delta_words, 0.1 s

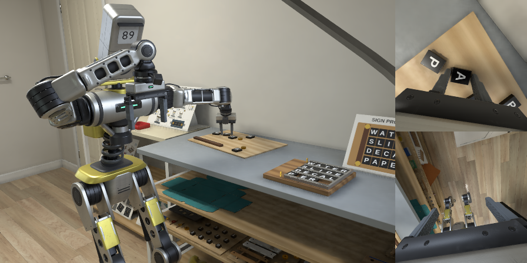R -157 212 998, 0 100 0, -70 0 -71, 110. L 154 496 1938, 4 98 21, 98 0 -20, 48. Base. Camera 519, -1 24 97, 100 4 0

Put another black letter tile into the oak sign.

R right 0 L close 15
